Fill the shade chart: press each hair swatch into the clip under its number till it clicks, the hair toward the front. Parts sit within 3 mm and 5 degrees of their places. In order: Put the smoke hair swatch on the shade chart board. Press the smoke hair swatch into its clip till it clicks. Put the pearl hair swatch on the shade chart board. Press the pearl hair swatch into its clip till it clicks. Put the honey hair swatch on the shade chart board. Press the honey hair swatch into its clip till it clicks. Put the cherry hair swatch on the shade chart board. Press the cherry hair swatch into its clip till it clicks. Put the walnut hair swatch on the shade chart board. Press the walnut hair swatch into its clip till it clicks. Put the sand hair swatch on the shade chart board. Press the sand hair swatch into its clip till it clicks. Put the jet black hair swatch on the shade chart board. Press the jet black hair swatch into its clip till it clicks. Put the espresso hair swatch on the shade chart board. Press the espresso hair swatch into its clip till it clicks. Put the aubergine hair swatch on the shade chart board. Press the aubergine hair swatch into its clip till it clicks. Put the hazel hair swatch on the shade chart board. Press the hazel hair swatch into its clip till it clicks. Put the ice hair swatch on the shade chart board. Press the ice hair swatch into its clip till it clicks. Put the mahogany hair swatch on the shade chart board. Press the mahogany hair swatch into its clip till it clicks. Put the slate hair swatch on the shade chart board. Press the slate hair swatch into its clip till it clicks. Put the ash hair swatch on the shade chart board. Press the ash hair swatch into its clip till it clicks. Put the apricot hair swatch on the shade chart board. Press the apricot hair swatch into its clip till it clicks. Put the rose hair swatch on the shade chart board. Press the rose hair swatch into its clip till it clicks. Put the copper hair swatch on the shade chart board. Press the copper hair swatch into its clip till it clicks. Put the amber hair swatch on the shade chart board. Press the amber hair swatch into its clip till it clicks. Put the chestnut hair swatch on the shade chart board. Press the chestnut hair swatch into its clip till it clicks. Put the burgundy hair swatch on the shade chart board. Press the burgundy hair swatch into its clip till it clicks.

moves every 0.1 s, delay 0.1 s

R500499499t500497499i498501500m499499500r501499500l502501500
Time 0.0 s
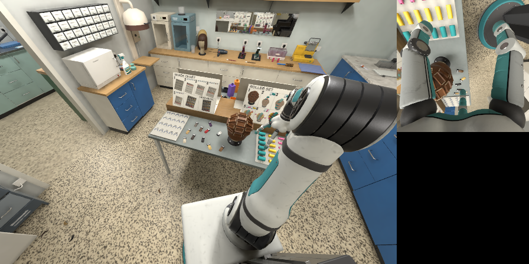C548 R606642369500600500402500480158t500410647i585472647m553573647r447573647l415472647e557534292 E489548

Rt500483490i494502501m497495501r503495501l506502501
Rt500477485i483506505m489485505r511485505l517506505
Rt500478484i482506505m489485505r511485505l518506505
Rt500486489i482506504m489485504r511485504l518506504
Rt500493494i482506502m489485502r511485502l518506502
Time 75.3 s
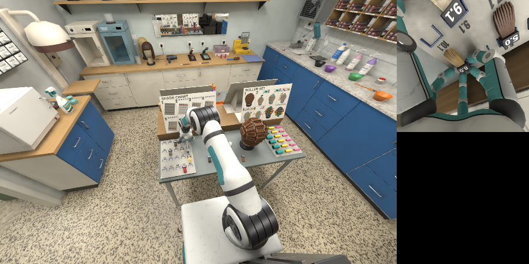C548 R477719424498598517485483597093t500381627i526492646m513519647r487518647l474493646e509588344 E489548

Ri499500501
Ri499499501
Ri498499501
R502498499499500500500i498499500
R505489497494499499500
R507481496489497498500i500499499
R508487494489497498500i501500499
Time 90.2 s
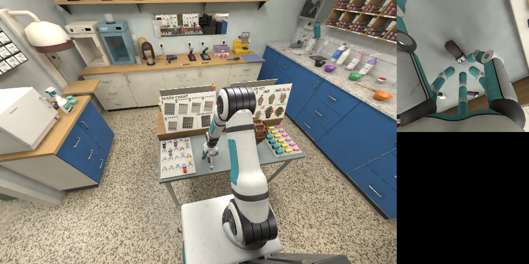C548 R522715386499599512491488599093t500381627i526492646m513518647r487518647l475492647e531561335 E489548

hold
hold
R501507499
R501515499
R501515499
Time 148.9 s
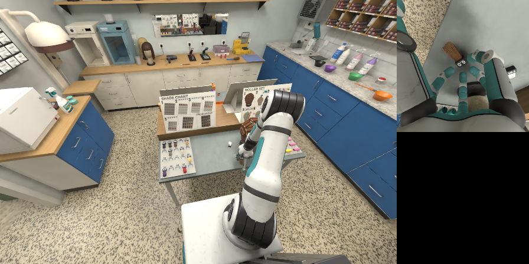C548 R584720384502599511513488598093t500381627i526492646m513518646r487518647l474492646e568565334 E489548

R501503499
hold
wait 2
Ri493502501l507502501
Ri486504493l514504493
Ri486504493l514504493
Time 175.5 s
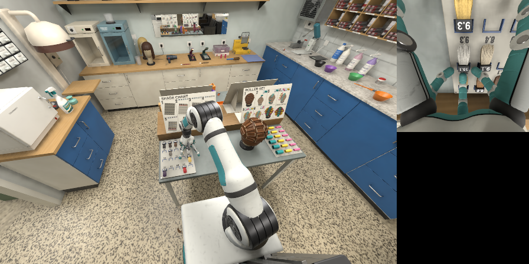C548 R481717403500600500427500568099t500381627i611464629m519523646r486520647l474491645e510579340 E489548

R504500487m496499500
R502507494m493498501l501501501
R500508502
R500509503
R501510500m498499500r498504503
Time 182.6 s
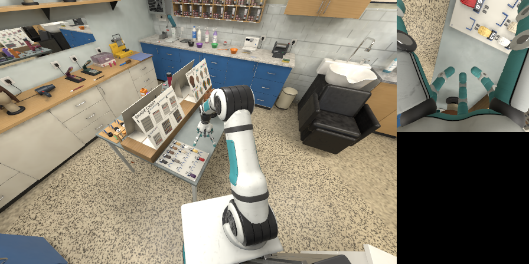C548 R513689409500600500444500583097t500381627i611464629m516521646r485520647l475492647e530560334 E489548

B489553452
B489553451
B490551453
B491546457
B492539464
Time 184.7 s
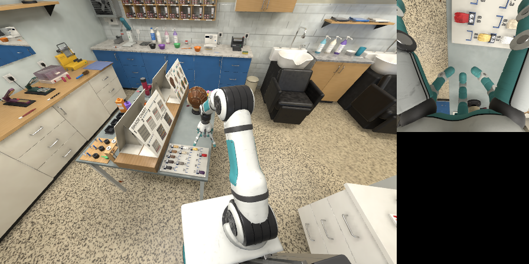C548 R512689410500600500444500583097t500381627i611464629m516521646r485520647l475492647e529560334 E489548

B499555453
B499558450
B499557451
B499554453
B499548458
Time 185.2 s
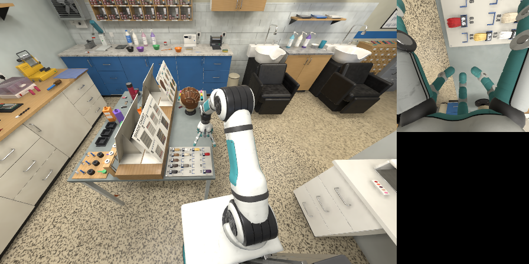C548 R513689410500600500444501583097t500381627i611464629m516521646r485520647l475492647e531560335 E489548

B499540465
B499529475
B500517485
B500508493
B499511490
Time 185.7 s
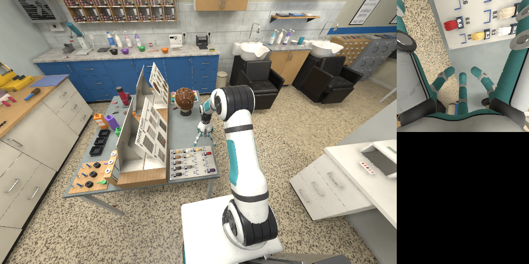C548 R514689410500600500444501583097t500381627i611464629m516521646r485520647l475492647e531560334 E489548

B499524479
B500539467
B500549459
B500554454
B500554453
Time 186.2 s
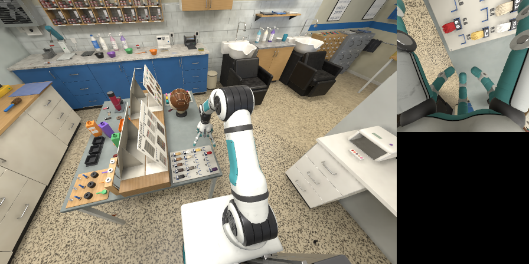C548 R513689410500600500444501583097t500381627i611464629m516521646r485520647l475492647e530560334 E489548

B500550457
B500541464
B500529475
B500514487
B499507493
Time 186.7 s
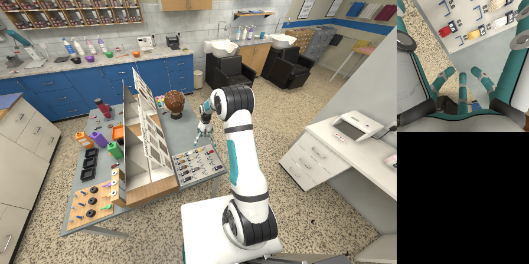C548 R514689410501600500444501583097t500381627i611464629m516521646r485520647l475492647e531560334 E489548

B496512488
B492525477
B490537467
B488545461
B487548457
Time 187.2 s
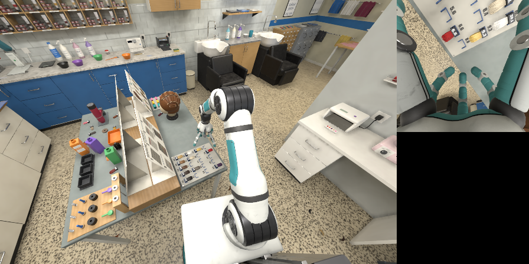C548 R512689409500600500444500583097t500381627i611464629m516521646r485520647l475492647e530560334 E489548

B488548455
B489546458
B490540464
B492530471
B495519481
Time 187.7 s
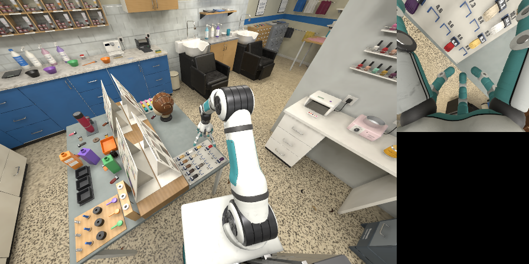C548 R514689410501600500444501583097t500381627i611464629m516521646r485520647l475492647e531560335 E489548

B497508492
B496507493
B491515485
B485526474
B480534465
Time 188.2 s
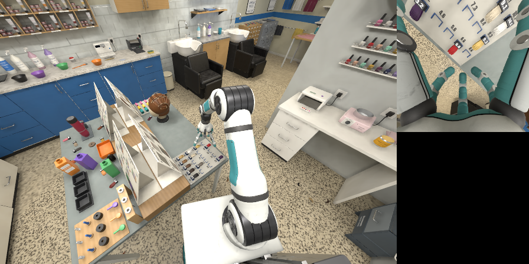C549 R512690409500600499444501583097t500381627i611464629m516521646r485520647l475492647e528560334 E489548

B477540459
B476543456
B477543457
B478539460
B481533465
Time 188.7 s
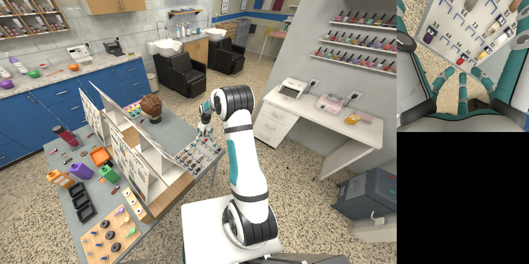C548 R513689410500600500444500583097t500381627i611464629m516521646r485520647l475492647e530560336 E489548

B486525473
B491516484
B495507492
B494506491
B487513483
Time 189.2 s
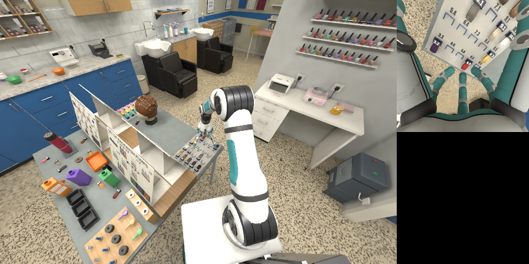C548 R514689410500600500444501583097t500381627i611464629m516521646r485520647l475492647e530560334 E489548

B478523472
B471531464
B467536458
B465538456
B466537456
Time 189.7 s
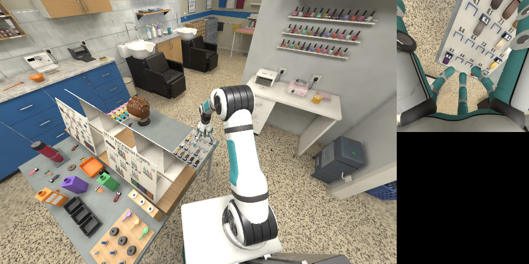C548 R513689409500600500444500583097t500381627i611464629m516521646r485520647l475492647e529560336 E489548

B470533460
B475527467
B482519477
B491509488
hold
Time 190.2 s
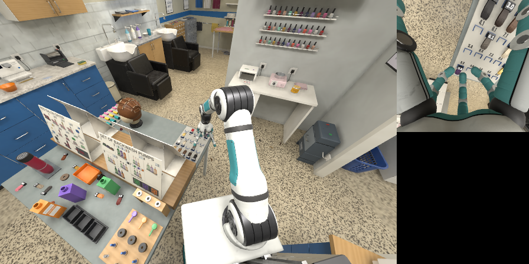C548 R514689410500600500444500583097t500381627i611464629m516521646r485520647l475492647e530560336 E489548

hold
hold
hold
hold
hold
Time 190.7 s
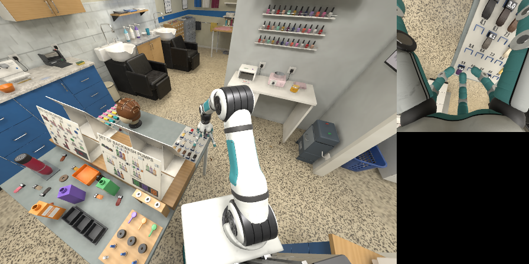C548 R513689410500600500444501583097t500381627i611464629m516521646r485520647l475492647e529560334 E489548

hold
hold
E510501
E535502
E568503
E596505
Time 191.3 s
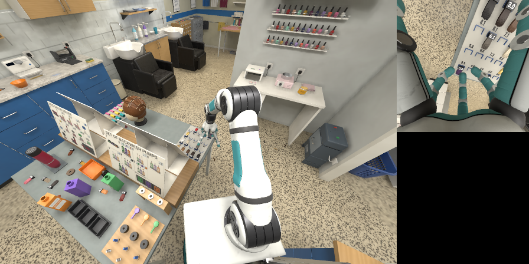C549 R527689408500600500451501587097t500381627i611464629m516521646r485520647l475492647e537560331 E494548

E609505
E603505
E578504
hold
hold
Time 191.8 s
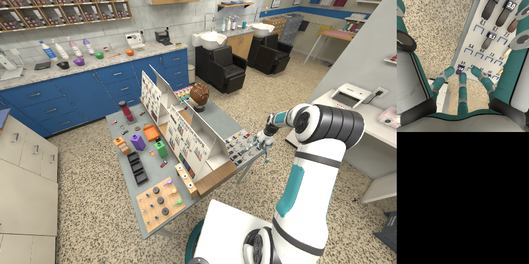C550 R610689375500600499500501600097t500381627i611464629m516521646r485520647l475492647e582560302 E523550

hold
hold
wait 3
Ri495502504m497497500r501498499
Ri488504510
Ri486505510m498497500
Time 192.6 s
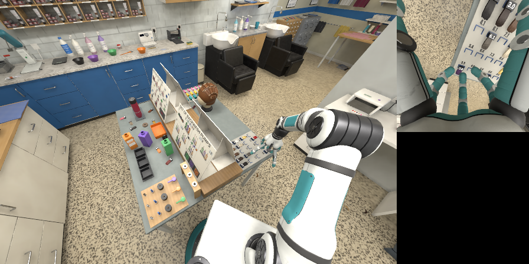C550 R616689370500600499504501600096t500381627i611464630m515521646r486519647l475492647e585560299 E525550

Ri486505509
Ri485505508
Ri485505507
Ri485505506
Ri484505505
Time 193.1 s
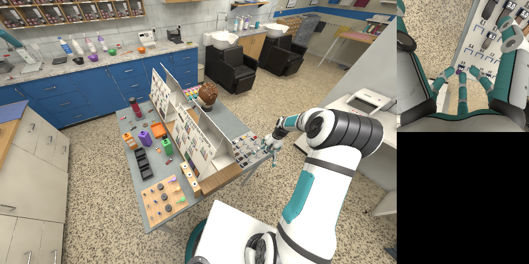C550 R616689370500600499504501600093t500381627i589471644m513518646r486518646l475492647e585560299 E525550

Ri484505505
Ri484505504
Ri484505503
Ri484505502
R500498498i484505501
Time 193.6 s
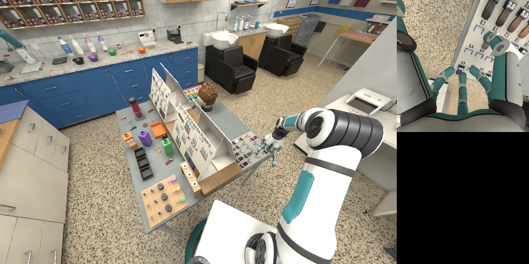C550 R616689370500600499504501600093t500381627i566479651m513518646r486518646l475492647e585560299 E525550

R496495495i484505500
R491491490i484505499
R484484482i484505498
R477477474500501500500i485505497
R471473469500502500500i485505496
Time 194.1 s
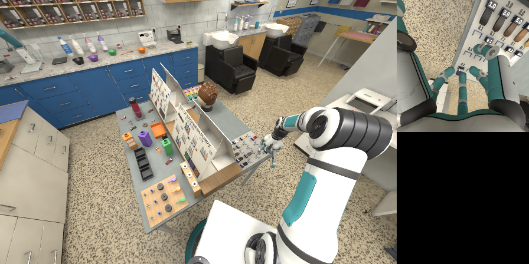C550 R612685366500600500504500600093t500381627i542486651m513518646r486518646l475492647e582555295 E525550

R468471467500503500500i488504497
R468471466500503500500
R467472466499503501500
R466473466499504501500
R465474466499504501500
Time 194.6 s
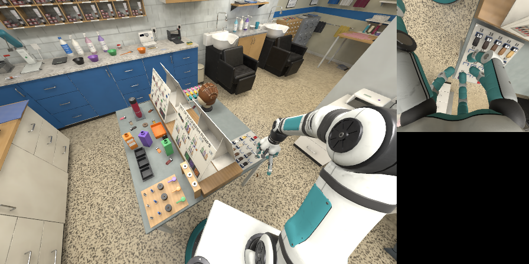C550 R595670349501600500509500600093t500381627i526492647m513518646r486518646l475492647e571539277 E525550

R464474466500505501500
R464475467500505500500
R462477467499505500500
R461479467499505501500
R459482468499505501500
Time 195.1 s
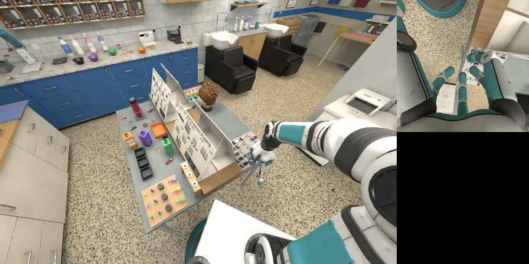C550 R576657331501600500518500598093t500381627i525492647m513518646r486518646l475492647e561531253 E525550

R457486470499505501500
R454492473500505501500
R452497476500505501500
R450501480499505501500
R458502486499504501500
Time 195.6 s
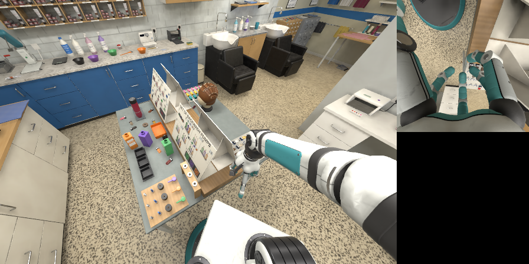C550 R552651316501600501527499596093t500381627i525492647m513518646r486518646l475492647e558530233 E525550

R477501494
hold
hold
hold
hold
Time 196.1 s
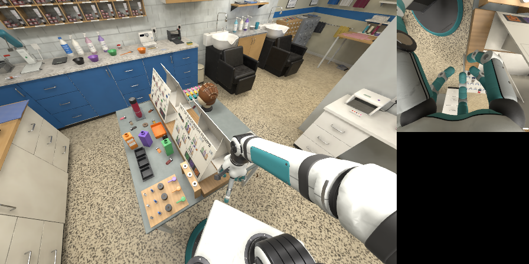C550 R540652312501600500530500595093t500381627i525492647m513518646r486518646l475492647e560530232 E525550

hold
hold
R500500500
hold
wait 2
R506494499
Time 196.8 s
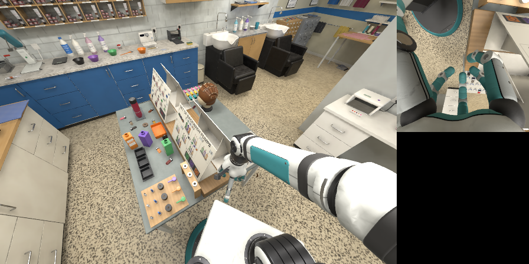C550 R540652313500600500530500595093t500381627i525492647m513518646r486518646l475492647e560530233 E525550

R508489499
R501485498
R490484498
R474486498
R460490498
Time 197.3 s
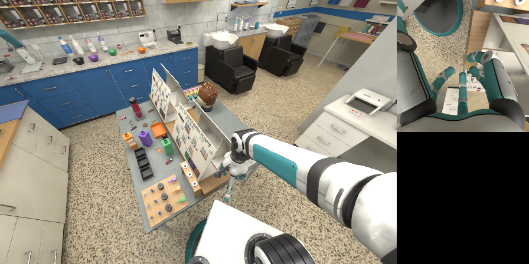C550 R538646312500600500530500595093t500381627i525492647m513518646r486518646l475492647e560530228 E525550

R452495499
R448498500
R446502503
R446505506
R448508511
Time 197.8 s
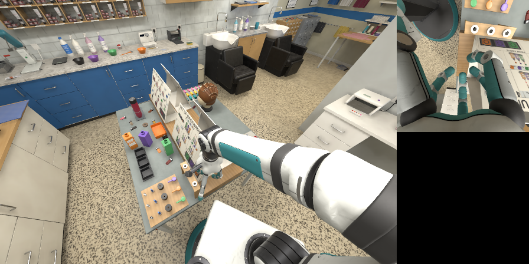C550 R510644312501600500530500595093t500381627i525492647m513518646r486518646l475492647e559529238 E525550

R450510515
R454514522
R459518529
R467523536
R474526540500501501500
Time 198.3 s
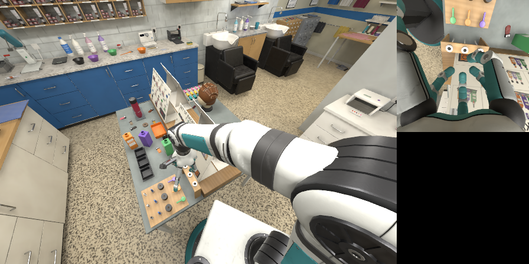C550 R485652324501600499530500595093t500381627i525492647m513518646r486518646l475492647e543533257 E525550

R481529542501503501500
R485531542501505501500
R487534541501508501500
R488536540501510501500
R486538536501510501500
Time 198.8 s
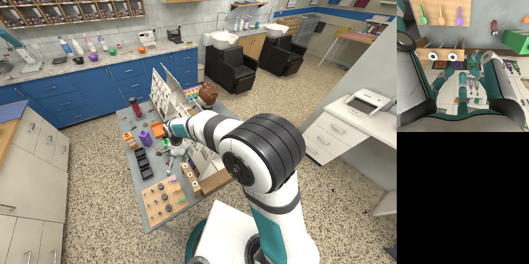C550 R475669346501600499539501592093t500381627i525492647m513518646r486518646l475492647e527545278 E525550

R483540532501511500500
R479542527501511500500
R476544522501511501500
R476543517501510501500
R478540513501509501500
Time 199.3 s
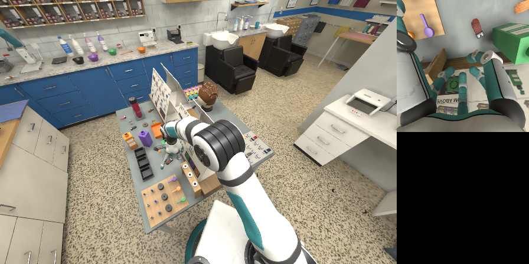C550 R463691360501600499557501582093t500381627i525492647m513518646r486518646l475492647e515565295 E525550

R483531508501506501500
R489522504501503500500
R495512501501502500500
R499505500
R501501499
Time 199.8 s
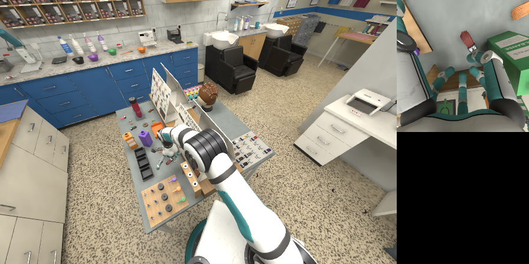C550 R456704364501600499563500577093t500381627i525492647m513518646r486518646l475492647e508580300 E525550

hold
hold
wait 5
R494507499
R488517500
R487526500
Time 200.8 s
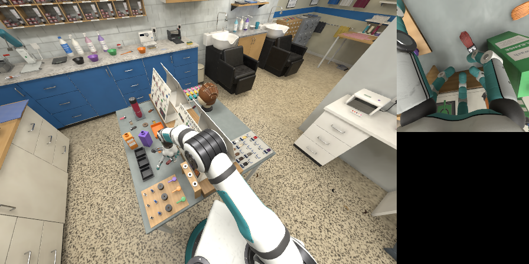C550 R455706364500600500563500577093t500381627i525492647m513518646r486518646l475492647e507581301 E525550

R490529500
R495523499
R499513499501500501500
R502505496
R505501493
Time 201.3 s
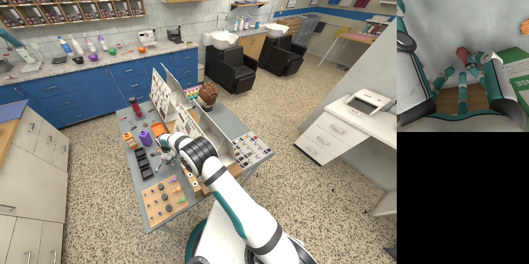C550 R451718364500600500563500577093t500381627i525492647m513518646r486518646l475492647e504592303 E525550

R507501489m501501502
R508501486m500503503
R507501487m500504503
R506500490m499505503
R504496494m499505502
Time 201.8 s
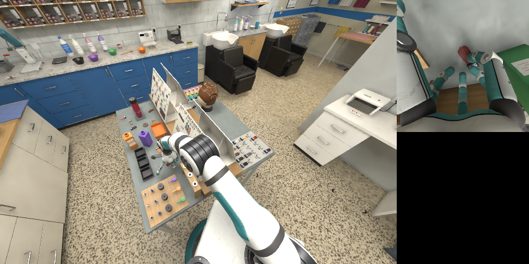C550 R453718360500600501563500577093t500381627i525492647m514517647r486518646l475492647e504588302 E525550

R503491498m499505501
R503488504m499502499
R503488509m500498498
R503494512m501496499
R503500511m501497499
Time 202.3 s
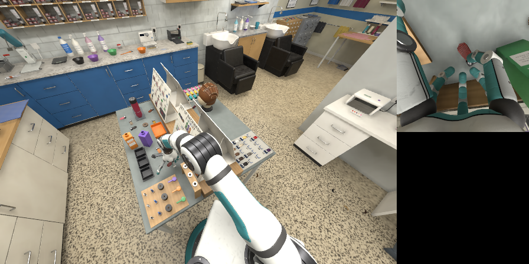C550 R455714361500600500564500577095t500381627i525492647m512521648r486518646l475492647e506585301 E525550

R503502507
R502500504
hold
hold
hold
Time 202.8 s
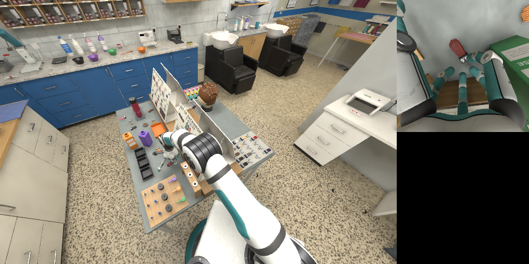C550 R456715365500600500563500577093t500381627i525492647m513518647r486518646l475492647e506588303 E525550

R500499499
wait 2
R501499499
hold
R501500500
R500506502500501500500
R499513505500502500500
R499514504
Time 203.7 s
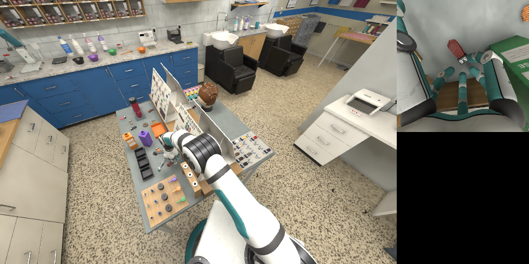C550 R455717366500600500564500577093t500381627i525492647m513518647r486518646l475492647e506589304 E525550

R500510501
hold
R500500498
hold
hold
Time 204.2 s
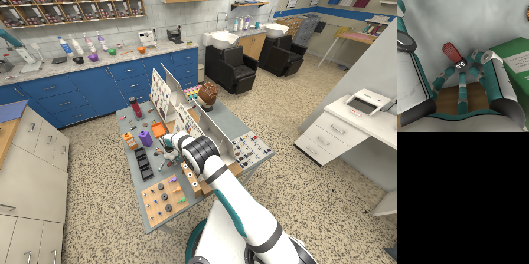C550 R455721367500600500565500576093t500381627i525492647m513518647r486518646l475492647e505594305 E525550

R501499499i493502500l507502500
Ri491503498l509503498
Ri486505493l514505493
Ri486505493l514504493
Ri486504492l514504492
Ri486502492l514502492
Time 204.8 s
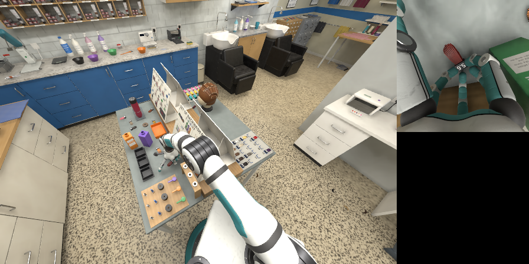C550 R455721367500600500565500576093t500381627i518496645m513518647r486518646l482496645e505594305 E525550

Ri486500492l514501492
hold
hold
R501492499
R501483499
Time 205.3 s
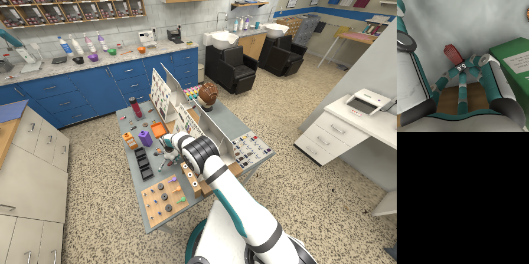C550 R455721367500600500565500576093t500381627i517497644m513518647r486518646l483497644e505594305 E525550

R502470498
R504460498
R506451497500498500500
R508447496500496500500
R511445496500493500500
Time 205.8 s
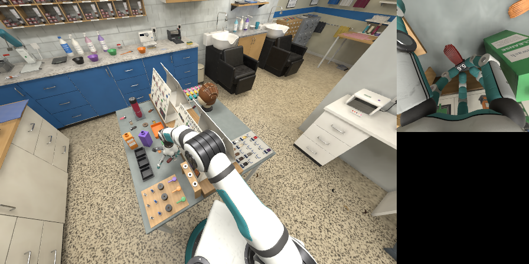C550 R456704367500600500564500577093t500381627i517497644m513518647r486518646l483497644e509581301 E525550

R513446496499489499500
R514446496499487499500
R515447496500487500500
R516447496500486500500
R517447495499485499500
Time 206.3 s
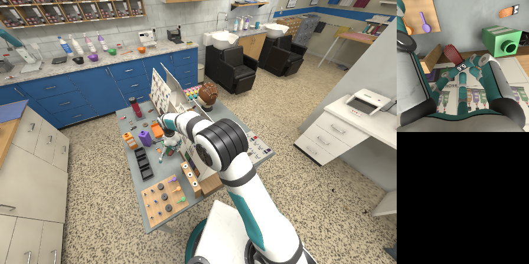C550 R463675365499600500548500588093t500381627i517497644m513518647r486518646l483497644e517562293 E525550

R519448495499485499500
R520449496500484500500
R521449497500483500500
R523450497500483499500
R525451498500482499500
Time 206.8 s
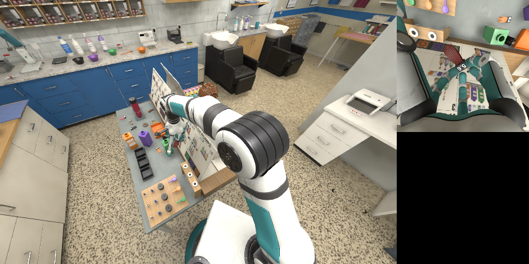C550 R473647363499600500519500598093t500381627i517496644m513518647r486518646l483497644e528548284 E525550

R528452499499482500500
R532456502499482500500
R537461505500481500500
R543471510500481499500
R547482514500480499500
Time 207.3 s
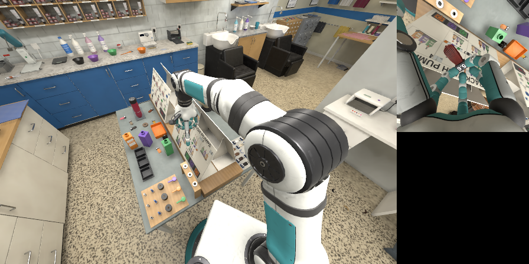C550 R489623365499600500485500599093t500381627i517496644m513518647r486518646l483497644e538541276 E525550

R549493517500480500500
R551499518500480500500
R552501518500480499500
R552499517500480499500
R552500514500480500500
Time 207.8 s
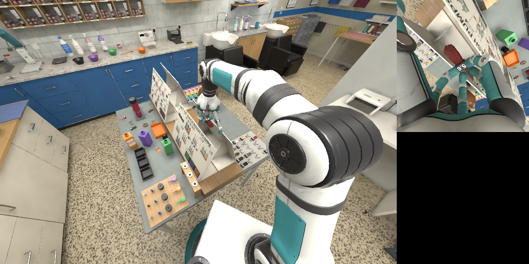C550 R516619375500600500449500586093t500381627i517496644m513518647r486518646l483497644e546540278 E525550

R552503513501479500500
R551509513501479499500
R549515512500480499500
R547522512500480500500
R545526511501480500500
